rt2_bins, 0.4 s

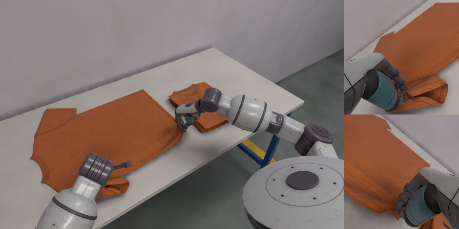R 868 -1 844, -1 0 -100, 82 57 -1, 0, tips 21 55 150, 31 66 153, 6 67 153. L 593 416 895, -2 -1 -100, -96 -28 2, 0, tips 23 -53 151, 31 -71 155, 6 -66 152. Base. Camera -63 347 1792, 72 -22 -66, -26 -97 4

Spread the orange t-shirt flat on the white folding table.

0 137 132 140 128 128 115 255 128 128 128 128 128 128 128 128 128 157 139 160 129 127 134 255 128 128 128 128 128 128 128 128 128 128 128 128
